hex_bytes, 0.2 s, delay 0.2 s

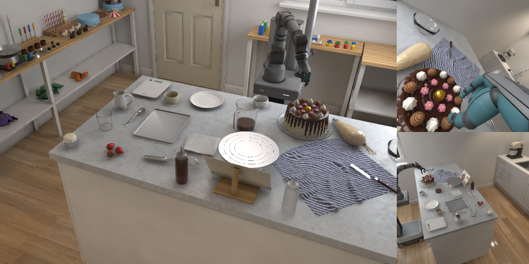R 559 915 1788, 0 100 0, 15 0 -99, 20, tips 12 16 104, 13 62 106, 5 37 62. Base. Camera 1162, 1 57 82, 100 -1 0

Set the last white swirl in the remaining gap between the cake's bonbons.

8A46A17EB8027FF80F89C7FF770800801894800800800800800800800
